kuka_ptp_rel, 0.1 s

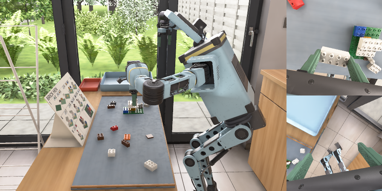R joints 153 55 -87 99 -67 115 -109, 459 -320 1111, 0 0 -100, -38 -93 0, 110. L joints 111 68 -73 123 91 -98 74, 428 316 880, -1 -1 -100, 33 -94 0, 63. Torso joints 336. Base. Camera -136 1547 1446, 36 -86 -36, -92 -38 0

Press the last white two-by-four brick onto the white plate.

L: PTP_REL {A1 -0.16, A2 -4.06, A3 -0.23, A4 -1.21, A5 -0.66, A6 -0.37, A7 4.26}
L: GRIP(53.6)
